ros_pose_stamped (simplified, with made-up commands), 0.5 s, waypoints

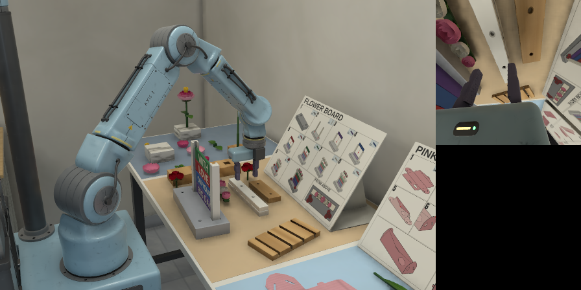R 567 166 89, 0 0 -100, 100 -2 0, 48. Base. Camera -44 -934 663, 38 85 -36, 91 -41 -1
pose: {position: {x: 0.5669, y: 0.1661, z: 0.0888}, orientation: {x: 0.716, y: 0.698, z: -0.001, w: 0.000}}
gripper: {position: 0.0480}
base: {forward: 0.0000, left: 0.0000, turn_left: 0.000}

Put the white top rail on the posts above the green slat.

pose: {position: {x: 0.5636, y: 0.1663, z: 0.0180}, orientation: {x: 0.716, y: 0.698, z: -0.001, w: 0.000}}
gripper: {position: 0.0420}
base: {forward: 0.0000, left: -0.0001, turn_left: 0.000}
